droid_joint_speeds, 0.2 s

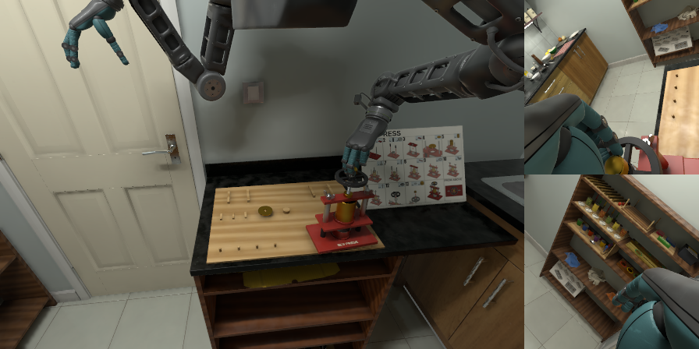R joints 9 11 -9 144 7 -115 16, 412 -206 1402, 0 0 -100, 100 0 0, 96, tips 15 -12 123, 21 106 124, 4 106 125, -13 107 122. L joints -54 35 -82 104 -81 -96 132, -184 127 1129, 0 0 -100, -90 -43 0, 18, tips 14 -29 124, 24 -62 125, 6 -63 125, -10 -43 56. Torso joints 746. Base. Camera 250 593 1465, -28 -81 -51, -94 34 -2

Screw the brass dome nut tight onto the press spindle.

[0.00, 0.00, 0.00, 0.00, 0.00, 0.00, 0.00, 0.00, 0.000, 0.000, 0.000, 0.000, 0.000, 0.000, 0.000, 0.000, 0.000, 0.000, 0.000, 0.000, 0.01, -0.01, 0.01, -0.03, 0.01, 0.02, 0.02, 0.96, 0.000, 0.000, 0.000, 0.000, 0.000, 0.000, 0.000, 0.000, 0.000, 0.000, 0.000, 0.000, 0.000, 0.000, 0.000, 0.00]
